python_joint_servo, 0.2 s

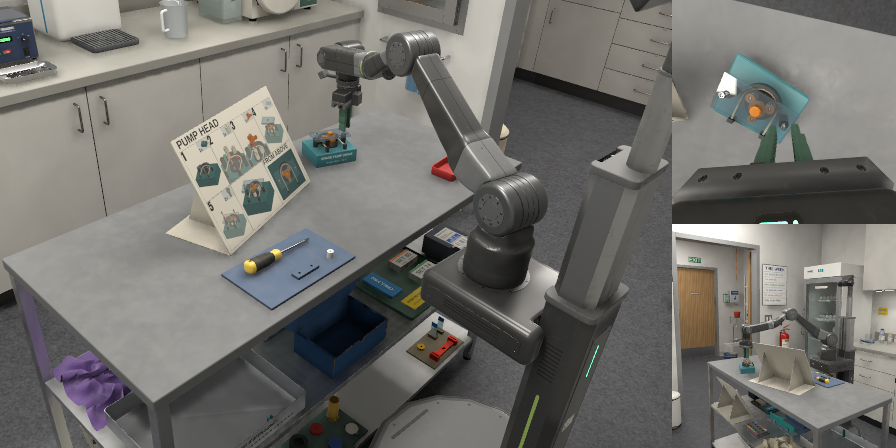R joints 9 66 34 0 80 150, 759 -183 103, -1 0 -100, 35 -94 0, 20. Torso joints 522. Base. Camera -496 1096 901, 59 -60 -54, -68 -73 6
arm.servo_j([0.165, 1.154, 0.600, -0.002, 1.391, 2.623])
arm.gripper.move(0.020)
torso.move(0.522)
base.move(0.000, 0.000, 0.000)

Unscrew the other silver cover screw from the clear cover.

arm.servo_j([0.164, 1.158, 0.612, -0.001, 1.370, 2.623])
